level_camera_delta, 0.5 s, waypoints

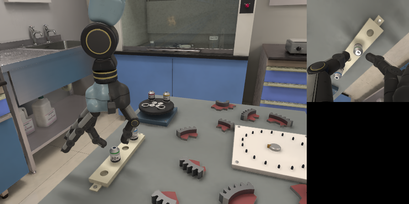R -125 338 532, 0 100 1, -97 0 -23, 39, tips 0 -32 176, 30 124 157, 0 30 178, -30 125 157. Camera 428, -1 39 92, 100 3 0

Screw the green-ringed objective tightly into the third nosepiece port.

R499539501500500500501t500501500i500500500m500500500r500500500
